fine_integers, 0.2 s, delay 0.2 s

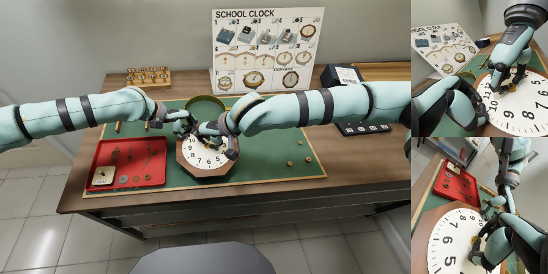R 439 -44 70, -1 -1 -100, 61 79 -1, 6, tips 15 26 90, 15 52 91, 6 37 57. L 483 5 65, -34 -36 -87, -71 70 -1, 0, tips 15 -31 91, 15 -48 92, 5 -37 62. Base. Head -5 46. Camera 147 -7 521, 58 -6 -81, -8 -100 1
43874,-4400,6954,-10135,-29669,130,555,1487,2620,9025,1490,5218,9093,562,3652,5743,48317,473,6453,10148,-24515,2857,0,1468,-3083,9059,1537,-4754,9173,527,-3665,6211,0,0,0,-860,8015

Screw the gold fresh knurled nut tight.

43879,-4564,6828,-21629,-22862,-53,0,1526,2958,8938,1580,4914,8962,563,3652,5755,48329,480,6354,10155,-24516,2853,49,1374,-3024,9144,1528,-4724,9167,520,-3671,6264,3,3,-1,-858,8015
